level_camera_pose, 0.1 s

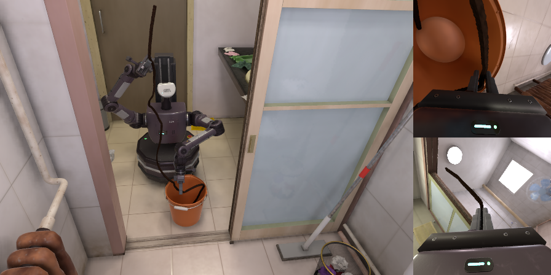R -267 443 1319, 43 -52 -74, -43 60 -67, 4. L -114 1265 1217, 4 87 -49, 11 -50 -86, 15. Camera 1556, 2 56 83, 100 -4 0
R433611580543448426457560433004 L471816554504587451511450414015

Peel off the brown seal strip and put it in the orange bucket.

R433605580541445427458559431000 L471816554502586450512450414007
